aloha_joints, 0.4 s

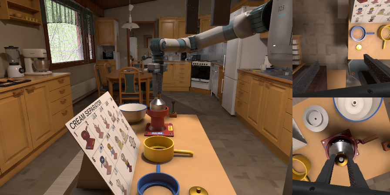R joints 64 59 -72 109 -104 90 -92, 551 -361 218, 0 0 -100, -65 -76 0, 34. L joints 104 54 -84 107 -76 105 -125, 554 320 494, 0 0 -100, 0 -100 0, 128. Torso joints 814. Base. Camera 674 667 449, -6 -97 -24, -100 6 -1
[1.823, 0.944, -1.458, 1.867, -1.333, 1.826, -2.180, 1.00, 1.110, 1.025, -1.253, 1.899, -1.821, 1.566, -1.598, 0.27, 0.814, 0.000, 0.000, 0.000]

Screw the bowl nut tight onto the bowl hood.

[1.823, 0.945, -1.458, 1.867, -1.333, 1.827, -2.180, 1.00, 1.059, 1.013, -1.181, 1.900, -1.839, 1.604, -0.566, 0.00, 0.814, 0.000, 0.000, 0.000]
